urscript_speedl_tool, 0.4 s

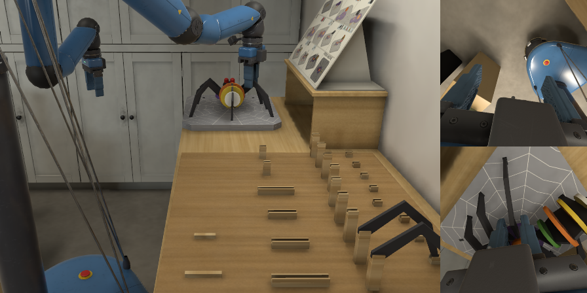R 105 346 1391, 0 100 0, -56 0 -83, 22. L -465 414 1548, 0 100 1, 54 1 -84, 94. Base. Camera 470, 0 38 92, 100 -1 0

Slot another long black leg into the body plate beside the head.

speedl(in_tool([0.000, 0.000, -0.024, 0.00, 0.00, 0.00]), a=5) # right
rq_move(195) # right
speedl(in_tool([0.000, 0.000, 0.000, 0.00, 0.00, 0.00]), a=5) # left
rq_move(0) # left
set_base([0.000, 0.000, 0.000])
